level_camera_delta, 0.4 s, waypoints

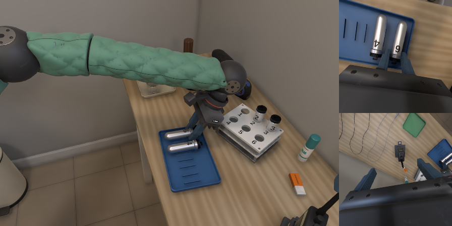R 276 284 130, 0 100 0, -89 0 45, 110. L 67 564 480, -40 91 -8, -20 0 98, 29. Camera 585, 0 71 71, 100 0 0

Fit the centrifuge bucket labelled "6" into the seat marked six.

R500500500500500500500 L505486498501500497471
